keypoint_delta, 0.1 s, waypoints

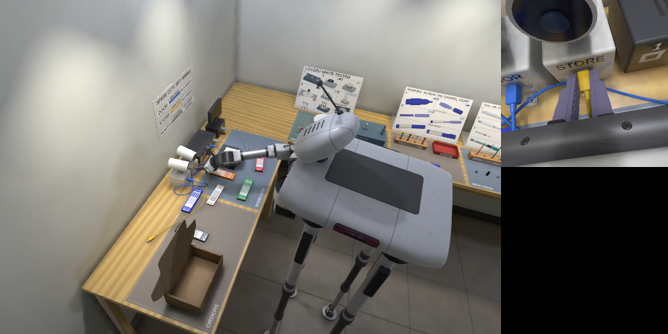R -216 1223 1229, -73 62 27, 33 -3 95, 14. Base. Camera 1276, 4 70 71, 100 -6 0

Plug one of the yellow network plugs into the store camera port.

R492501503505498513496499487 B501501500
